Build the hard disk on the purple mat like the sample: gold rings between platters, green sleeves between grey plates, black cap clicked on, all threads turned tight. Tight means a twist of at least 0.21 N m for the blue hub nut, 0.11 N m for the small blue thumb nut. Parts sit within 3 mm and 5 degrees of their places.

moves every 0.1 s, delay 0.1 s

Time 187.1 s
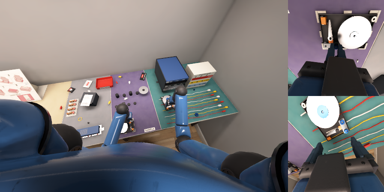C558 R560690341499600501600501494094e556650263 L465700313500600499400500498014e443652237

L500500500500500500510
L500500500500500500505
hold
hold
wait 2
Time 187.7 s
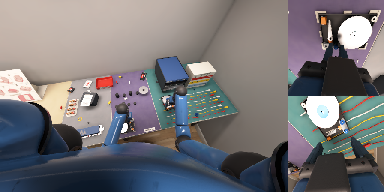C558 R560690341499600501600501494094e556650263 L465700313500600499400500499024e443652237

L500494499
L500484499
L500480500500496500500
L500484500500490500500
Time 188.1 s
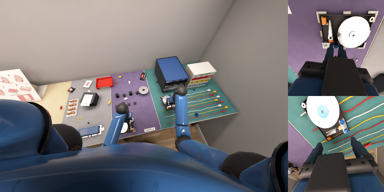C558 R560690341499600501600501494094e556650263 L465697312500600499400500498019e443652237

L500489500500485500527
L500492500500483500500
L500493500500483500500
L500494500500486500500
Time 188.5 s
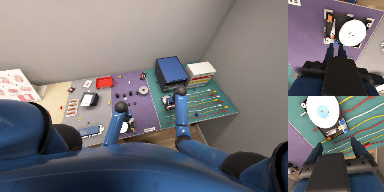C558 R560690341499600501600501494094e556650263 L465691312500600500402500479019e443652238

L500496500500491500500
hold
L500500500
hold
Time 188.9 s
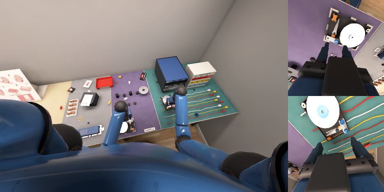C558 R560690341499600501600501494094e556650263 L465690313500600500406500465046e443652239

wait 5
B500498507
B501494521
B502489536
B502485548
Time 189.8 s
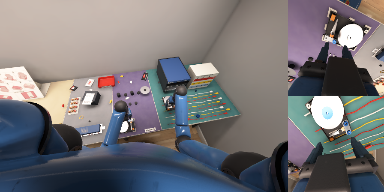C558 R560690341500600501600500494094e556650262 L465690313500600500406500465046e443652240

B503482558
B504480565
B504479570
B504479572
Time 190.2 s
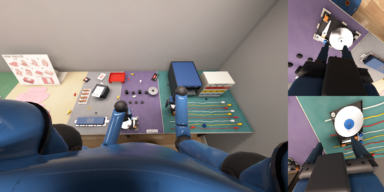C558 R560690341499600501600501494094e555650262 L465690313500600500406500465046e442652241

B504480570
B503481565
B502483557
B502486546
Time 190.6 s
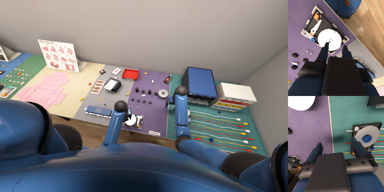C558 R560690341500600500600501494094e555650261 L465690312500600500406500465046e443652240

B502490533
B501494520
hold
hold
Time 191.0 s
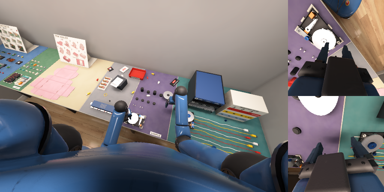C558 R560690341499600500600501494094e555650263 L465690312500600500406500465046e443652239

hold
hold
hold
hold
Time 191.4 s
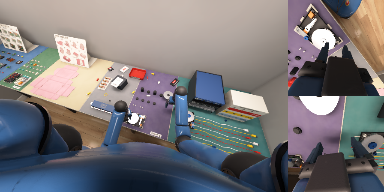C558 R560690341500600501600500494094e556650263 L465690313500600500406500465046e443652239

R511500497500501500460 L492500508500496500500
R524500493499503500460 L483500518500492500500
R536500489499505500460 L475500528500489500500
R545500487500506499460 L470500534500486500500
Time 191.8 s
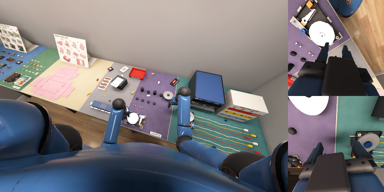C558 R567690339499600500600501491084e557650262 L460690318500600500409500457046e445653241

R549500486500507499460 L467500537501484501500
R550500485500507500463 L465500538501484501500
R549500485500506500500 L465500538500484501500
R549500485500506499500 L465500538500484501500
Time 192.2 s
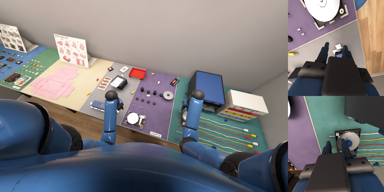C558 R591690331499600500598501480025e563650259 L444690336500600500424500435046e447653259

R549500486500507499500 L465500538500484500500
R550500486500507499500 L465500538500484500500
R550500486500507500500 L465500538501484501500
R549500486499506500500 L466500538501484501500
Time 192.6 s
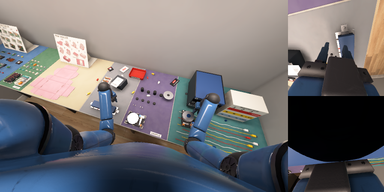C558 R610691326500600500596500471025e567650260 L430690351501600499439500421046e444651273

R549500485499506499500 L466500538500484501500
R550500485500507499500 L466500538500484501500
R550500486500507499500 L465501538501484500500
R549499486500506499500 L466504537501484500500
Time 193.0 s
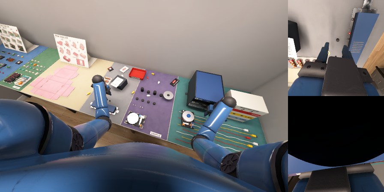C558 R632691319499600500592501462025e577647262 L415691367500600499460499408046e437645290

R549499486500506500500 L469509534501485501500
R549500485500507500500 L474515529501487501500
R549502485500507499500 L485516517500492500500
R548505486500506499500 L495514507
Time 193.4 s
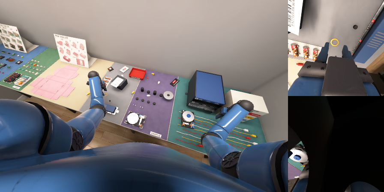C558 R656691312499600500588500452025e592640265 L402697381501600499481499402046e428634306

R543513487500506499500 L499509502501500501500
R535520489500505499500
R521520494500503500500
R508516498
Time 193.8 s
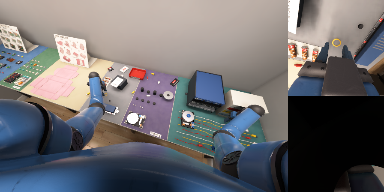C558 R671698308499600500584500446025e601635267 L402699382500600500481500402046e428633307

R500509500
hold
L500500499
hold
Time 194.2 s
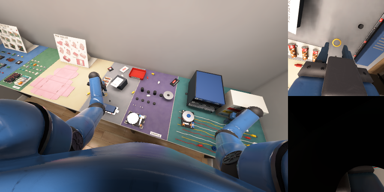C558 R672701308500600500584500445025e604633267 L402699382500600500481500402046e429633307

hold
hold
hold
hold
hold
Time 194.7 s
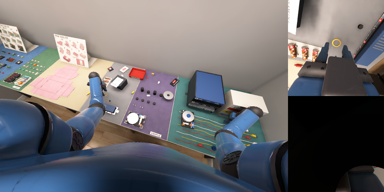C558 R672701308500600500584500446025e604633267 L402699382500600500481500402046e428633307

hold
L499500500
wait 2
L500500500
hold
R501500501501500499500
R503500504505500496500
R505501507509499493500
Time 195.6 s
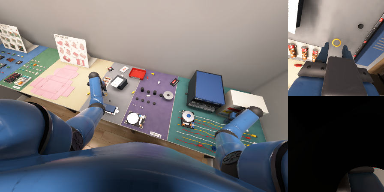C558 R672701308500600500584500446025e603633267 L402699382500600500481500402046e428633307

R507503510511499493500
R508503511511499493500
R505503507507499495500
R501504503
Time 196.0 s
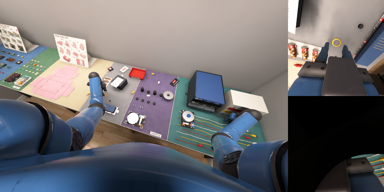C558 R675702312510598515584500447025e600637264 L402699382500600500481500402046e428633307

R500505501501500500500
R500505500
R500504499
R500503500
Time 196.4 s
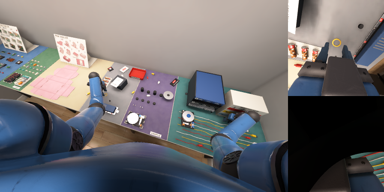C558 R675704313512598518585500447025e599637263 L402699382500600500481500402046e428633307

hold
hold
R500500499500500500482
hold
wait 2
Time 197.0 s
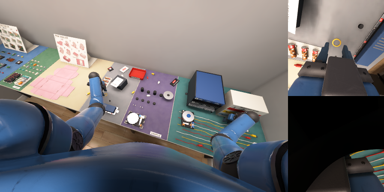C558 R675705313512598518585500447025e599637263 L402699382500600500481500402046e428633307

hold
hold
hold
hold
R497499496
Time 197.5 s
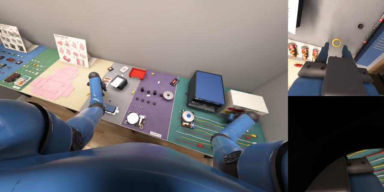C558 R675705313512598518585500447014e599637263 L402699382500600500481500402046e428633307

R494498492
R494499490
R494499490
R494500490
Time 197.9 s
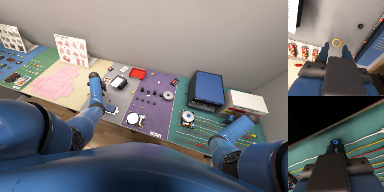C558 R673705309512598518585500447014e597640261 L402699382500600500481500402046e428633307

R495501491
R497501494
R499500498500500500514
hold
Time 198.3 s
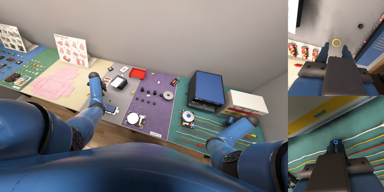C558 R671705306512598518585500447014e594642259 L402699382500600500481500402046e428633307

hold
hold
hold
R500496500
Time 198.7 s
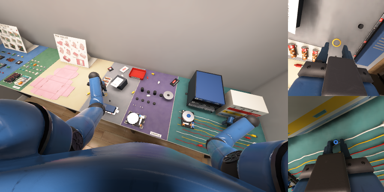C558 R671705306512598518585500447028e594642259 L402699382500600500481500402046e428633307

R500493500499500501500
R501492501495500503500
R502491503491500506500
R502493504488500507500
